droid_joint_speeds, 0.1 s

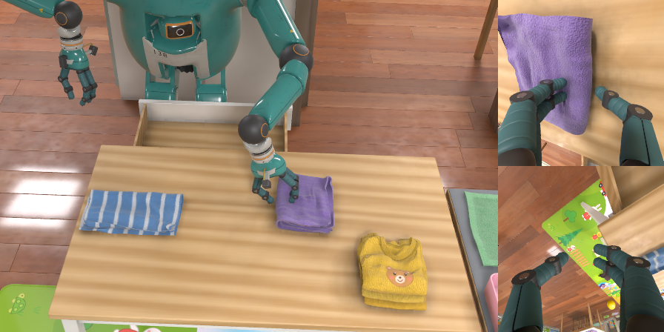R joints 119 91 -91 139 89 -74 14, 399 -240 919, 20 0 -98, 49 87 10, 37, tips 0 -28 146, 12 27 147, -12 26 147. L joints 89 46 -56 56 -123 97 -68, 652 333 808, 2 33 -94, -7 -94 -33, 42, tips 0 30 145, 12 -29 147, -12 -29 147. Torso joints 410. Base. Camera 1812 271 1993, -73 -1 -68, -4 100 2

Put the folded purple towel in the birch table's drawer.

[0.00, -0.01, 0.00, -0.01, 0.00, 0.00, 0.00, 0.70, 0.000, 0.000, 0.000, 0.000, 0.000, 0.000, 0.000, 0.000, 0.000, -0.03, -0.02, -0.01, -0.03, -0.01, -0.05, 0.00, 0.66, 0.000, 0.012, -0.001, 0.000, 0.000, 0.000, 0.000, 0.000, 0.000, 0.000, 0.000, 0.000, 0.00]
